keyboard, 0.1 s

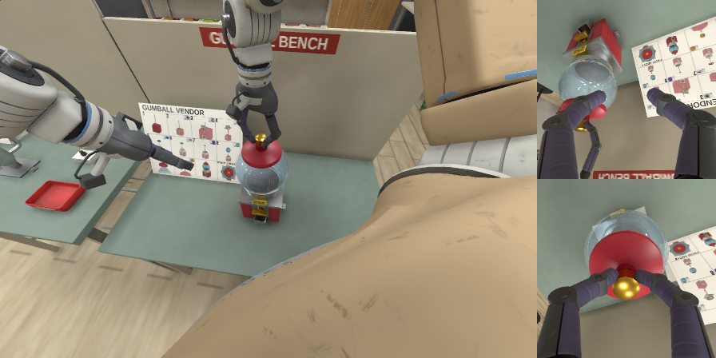R -24 309 339, 0 100 -1, -86 0 51, 17, tips 0 -17 145, 0 16 145. L -199 292 263, 25 87 42, -87 1 50, 47, tips 0 32 146, 0 -32 147. Base. Head -37 54. Camera 664, 0 81 58, 100 0 0

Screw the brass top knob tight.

R> thumb 0 -2 1 index 0 3 0
